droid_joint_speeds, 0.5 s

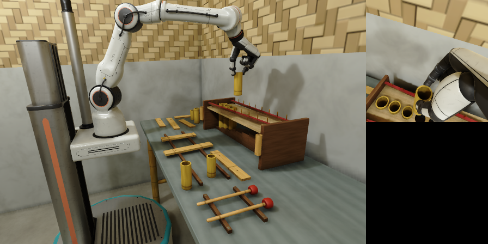R joints 21 19 80 21 67 -46, 718 -78 360, 0 41 -91, 100 1 1, 20, tips 21 37 176, 22 94 178, 9 64 88, -15 61 79, -31 59 72. Torso joints 418. Base. Camera 111 -1031 434, 28 91 -29, 95 -31 -4

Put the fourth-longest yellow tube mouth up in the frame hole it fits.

[0.05, 0.05, 0.21, 0.21, -0.22, -0.20, 0.96, 0.000, 0.000, 0.000, 0.000, 0.000, 0.000, 0.000, 0.000, 0.000, 0.000, 0.000, 0.000, 0.000, 0.000, 0.000, 0.000, 0.000, 0.000, 0.000]
